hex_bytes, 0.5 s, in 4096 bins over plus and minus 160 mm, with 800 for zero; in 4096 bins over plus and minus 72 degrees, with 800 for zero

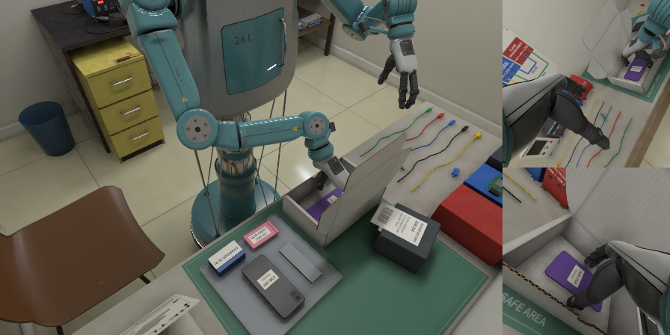R 225 715 560, 0 100 0, 62 0 -78, 79, tips 15 0 124, 21 94 125, 4 94 126. L 386 517 768, 0 100 0, -26 0 97, 96, tips 15 12 123, 21 -106 124, 4 -106 125. Base. Camera 749, 0 73 68, 100 0 0

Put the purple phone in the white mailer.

7C46C07F18008008002A7800800800800800800800800800800800800800800800000800800800800800800800800800800800800
